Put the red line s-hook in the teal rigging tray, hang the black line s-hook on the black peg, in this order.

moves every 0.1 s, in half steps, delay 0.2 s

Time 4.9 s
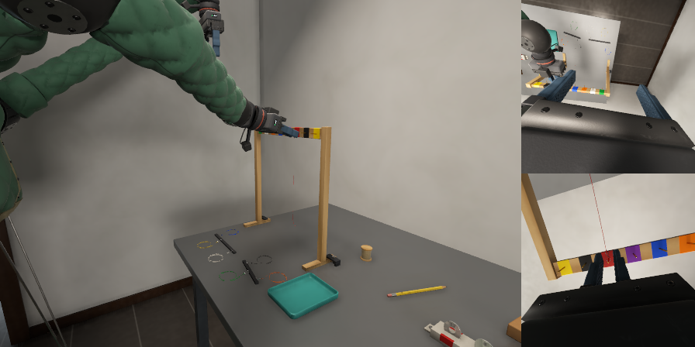C512 R529518461580534549448500586019e451468316 L461457488500600500456500590110e353423553

R497496501500500500497
hold
R497496501500500500497
hold
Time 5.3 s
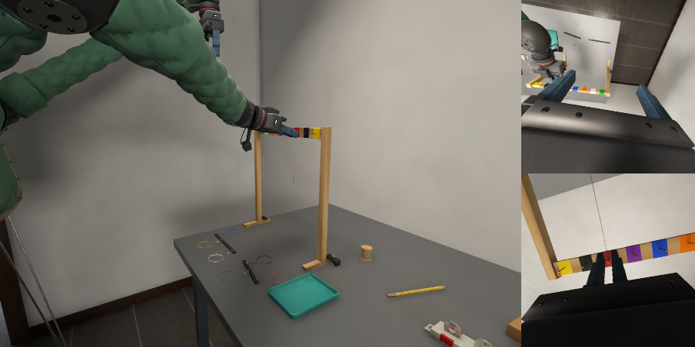C512 R529518461580534549448500586013e451468316 L461457488500600500456500590110e353423552

R495496502500500500497
hold
R497496501
hold
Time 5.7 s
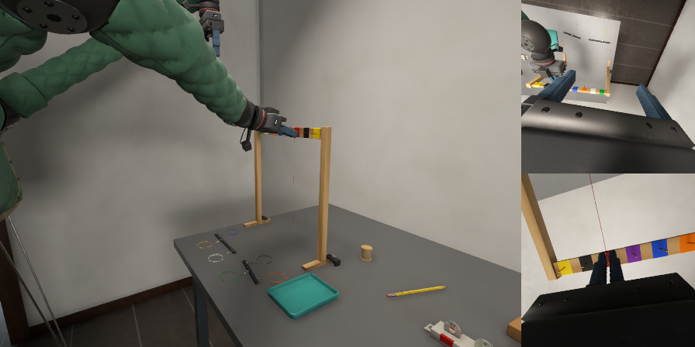C512 R529518461580535549448500586007e451468316 L461457488500600500456500590110e353423553

hold
hold
hold
hold
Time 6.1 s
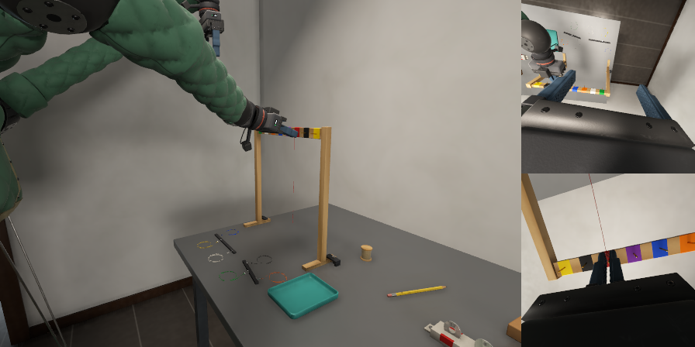C512 R529518461580535549448500586007e451468316 L461457488500600500456500590110e353423553

R495496502
hold
R496496503
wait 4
R497494501
R494492499
R482492492
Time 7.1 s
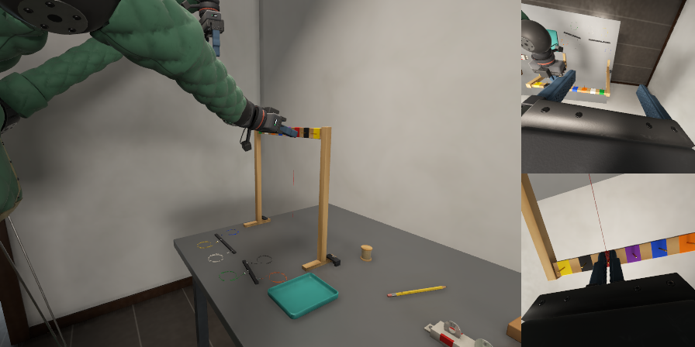C512 R529518462580534549448500586007e451468316 L461457488500600500456500590110e353423553

R468492484499500502500
R452498467490500515500
R446502449482500529500e476446482
R465504430476502539500e472448476
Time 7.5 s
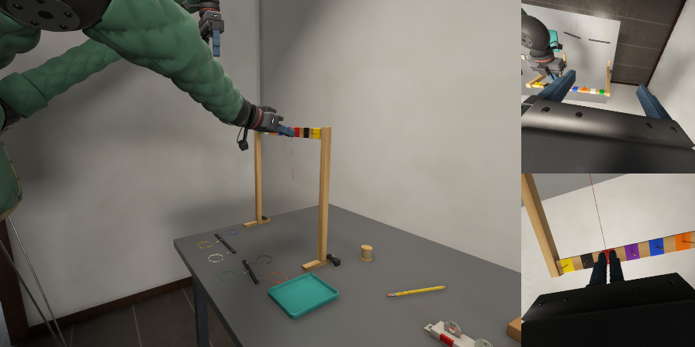C512 R526518460580535549448500586007e450467314 L461457488500600500456500590110e353423553

R492506416473502545500e479486468
R513508407473500549500e490516469
R522508402471500552500e495510484
R524508399470500554500e499494502
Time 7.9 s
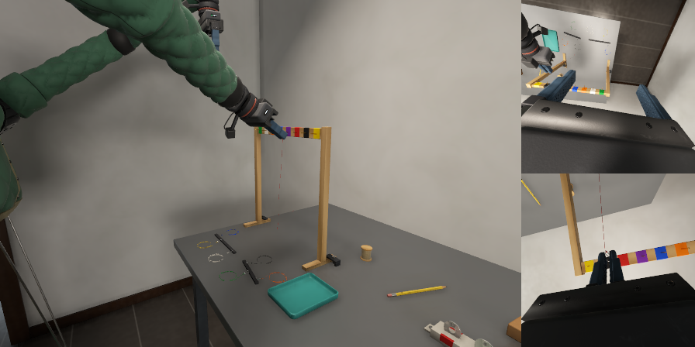C512 R519519445568562540449501586007e444459305 L461457488500600500456500590110e353423553

R523502401470500554500
R521498404469500552500 L493496505
R521496409470500550500
R519496417473500545500e524496548
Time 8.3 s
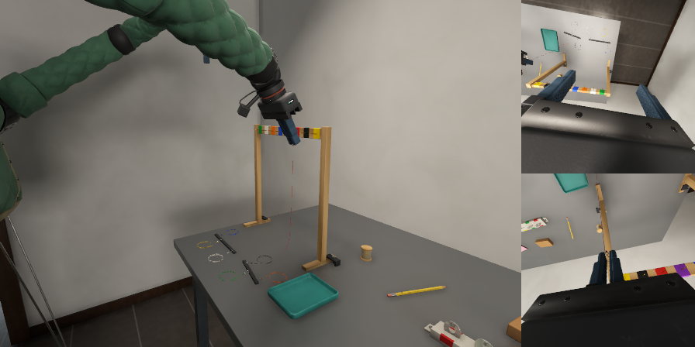C512 R525522426543587526449500586007e441460301 L462458487500600500456500590110e353423553

R515498431478500536500e526496551
R511496451484500525500
R508496465489500517500
R503496481
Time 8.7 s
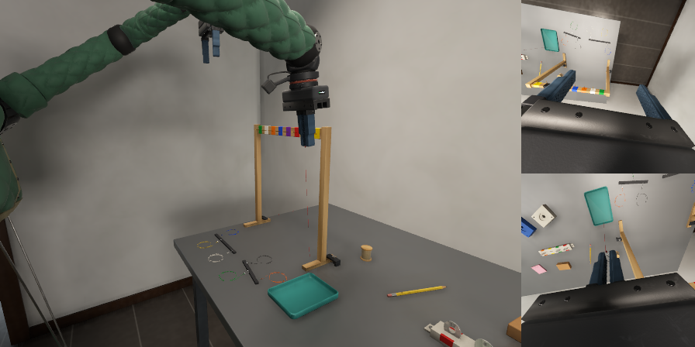C512 R531521406508600505448500585007e444458306 L461458488500600500456500590110e353423553

hold
R496496500500502500500 L496496500
hold
R497496501
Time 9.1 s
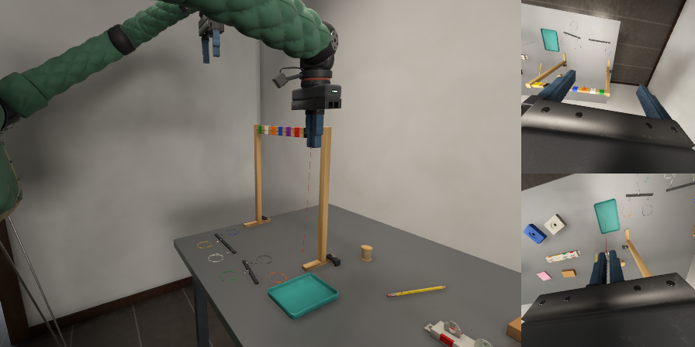C512 R532522401501600500448500585007e444458307 L461458488500600500456500590110e353423553

hold
L496498503
hold
hold
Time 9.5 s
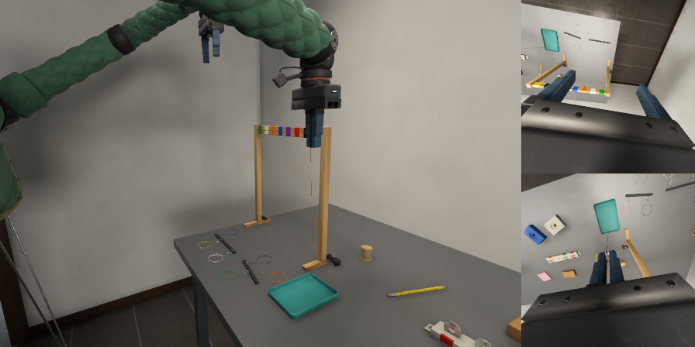C512 R532522401500600500449500586007e445458308 L461457488500600500456500590110e353423553

hold
hold
R496516503
R496542503
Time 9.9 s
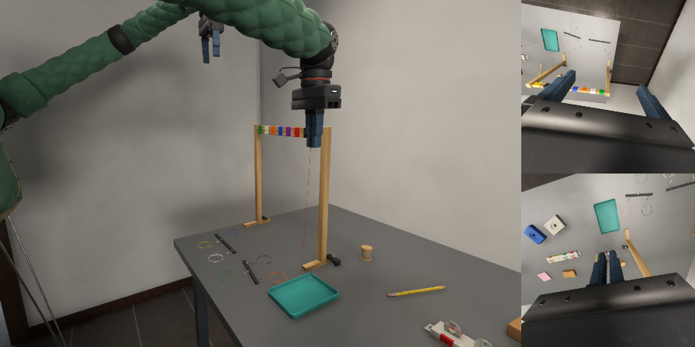C512 R532522401500600500449500586007e445458308 L461457488500600500456500590110e353423553

R497576501e521532521
R497600501e522538522
R497614501e526548523
R497618501e528552527
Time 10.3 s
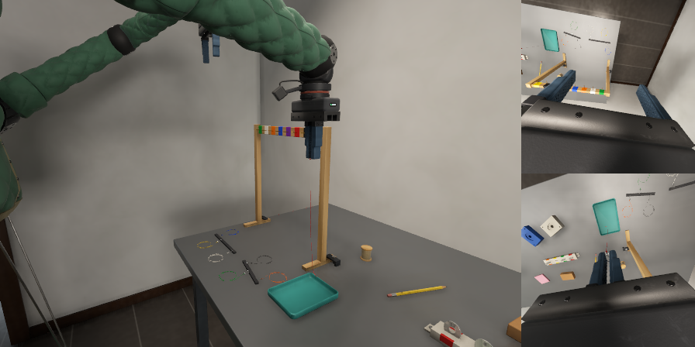C512 R532531401500600500449500586007e446462308 L461457488500600500456500590110e353423553

R495622502e527556526
R495622502500498500500e528558532
R496624500e530560537
R497624501e527558538
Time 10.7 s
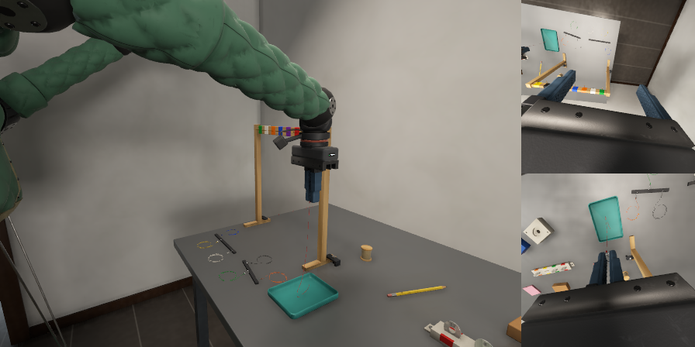C512 R533557401500600500449500586007e449471309 L462458488500600500456500590110e353423553

R497620501
R497618501
R496614503e521584532
R496602503e518582530
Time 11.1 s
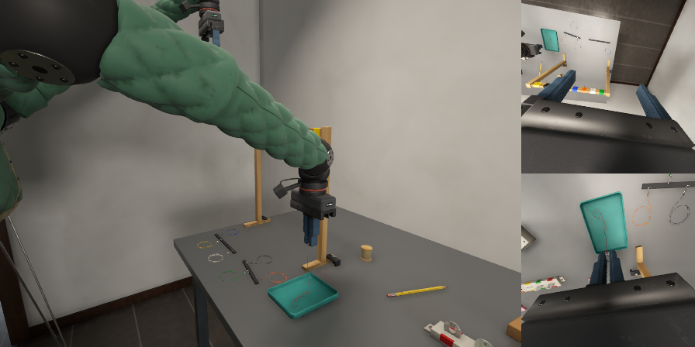C512 R532582401500600500448500585007e453482314 L461457488500600500456500590110e353423553

R496584500e515566531
R496560500
R496538500
R497518501500500500512
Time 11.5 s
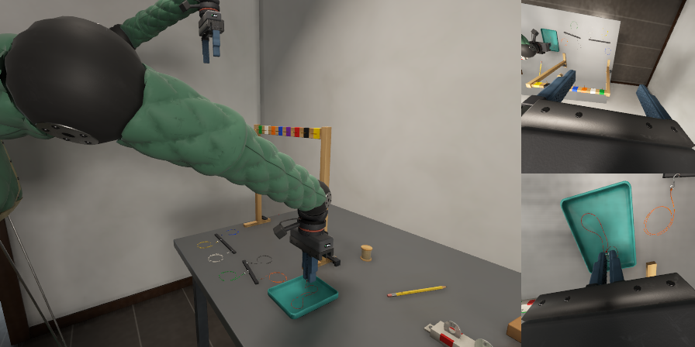C512 R532608402500600500448500585007e455495317 L462458488500600500456500590110e353422553

R498506499
R498500499
hold
hold
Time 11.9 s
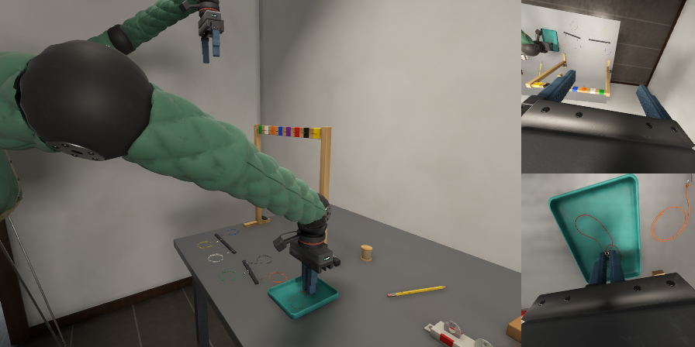C512 R532615401499600500448500585017e456499319 L461457488500600500456500590110e353423553

hold
hold
hold
R497494501
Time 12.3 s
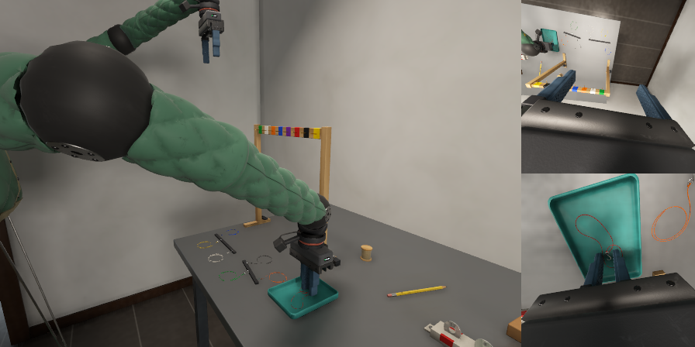C512 R532615401499600500448500585019e456499319 L461457488500600500456500590110e353423553

hold
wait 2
R497478501
R495458504498502499500
R484434516499504497500
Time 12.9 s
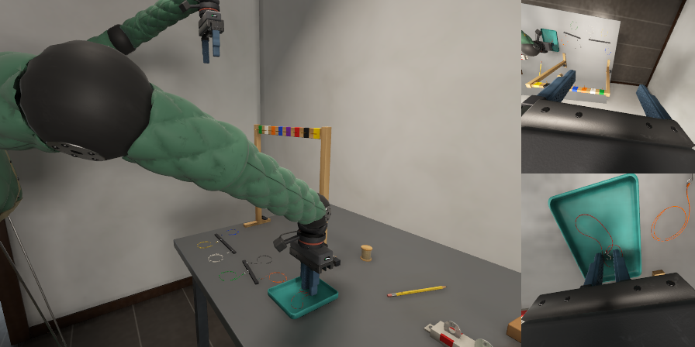C512 R532615401499600500448500585019e456499319 L461457488500600500456500590110e353423553

R466424532500508500500e501468507
R446432552500510500500
R428452572500510500500
R419474581500510500500
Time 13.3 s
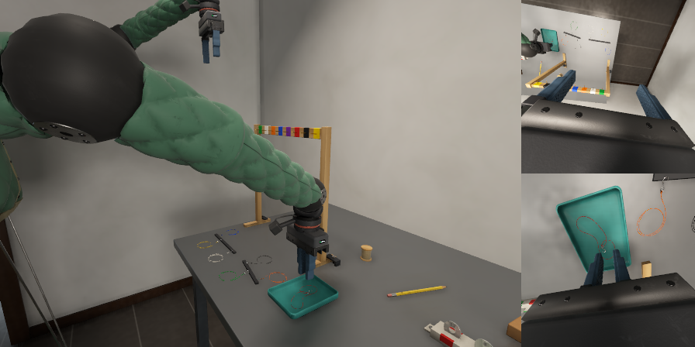C512 R529603405500600500451500587019e455492316 L461458488500600500456500590110e353423553

R418488582499510502500e516494545
R417496584500510500500e518494554
R417502584500510500500e520500559
R426520571500508500500e520514559
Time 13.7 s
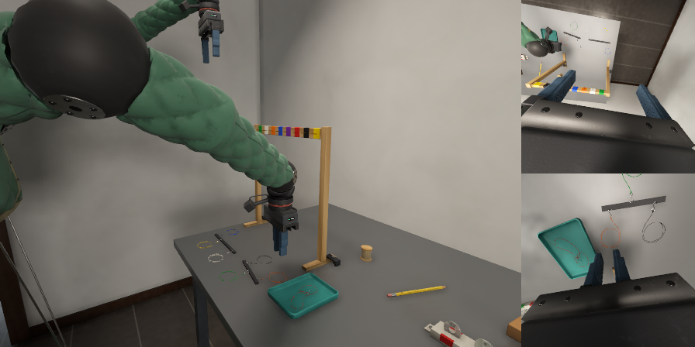C512 R513597421500600500458500591019e456488320 L461457488500600500456500590110e353423553

R439536560500508500500e520526559
R461546538500506500500e516530550
R481544517500504500500
R492534507
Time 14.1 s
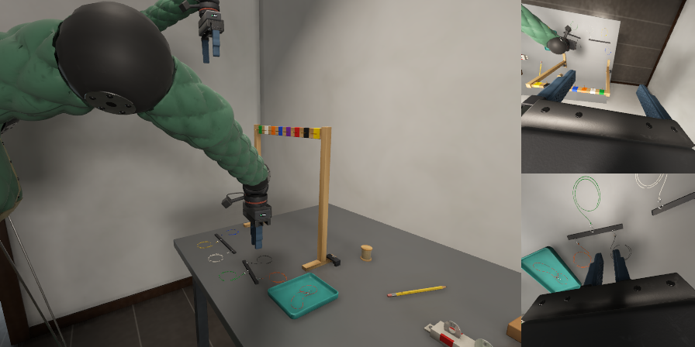C512 R497601436501600499464501593019e459487330 L461457488500600500456500590110e353423553

R497518501502502501500
R497506498
hold
R497496501
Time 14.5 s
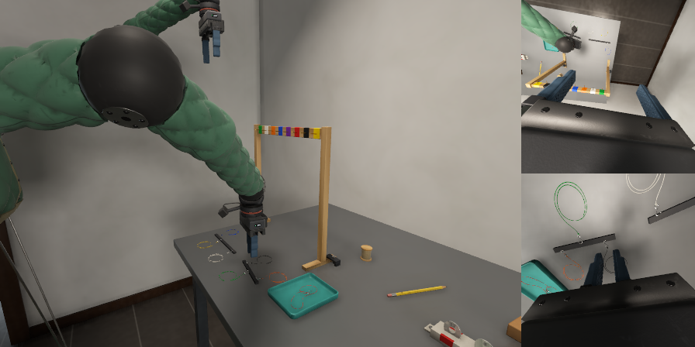C512 R495609439500600500466500594019e460491334 L462458488500600500456500590110e353423552

hold
hold
hold
R498498499
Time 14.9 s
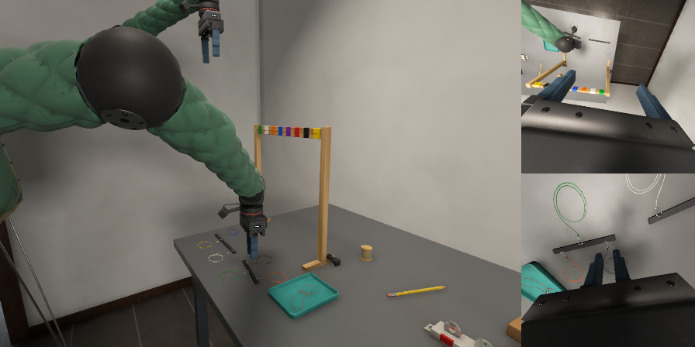C512 R495610439500600500466500594019e460492333 L461457488500600500456500590110e353423552

R498498499
hold
hold
R496508500498498499497
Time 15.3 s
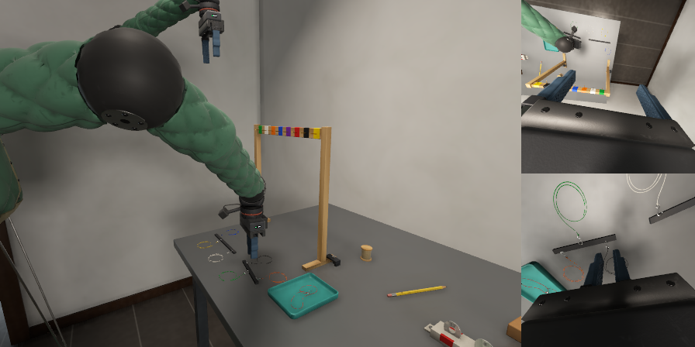C512 R495610438500600500466500594019e460492333 L461458488500600500456500590110e353423552

R494520499
R493524501500498500500
R496520500
R496514500
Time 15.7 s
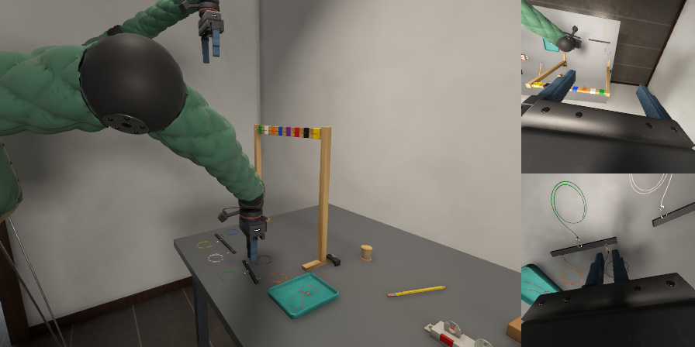C512 R494613438500600499465501594016e460493334 L461457488500600500456500590110e353423552

R496508500
hold
R497496501500500500497
hold
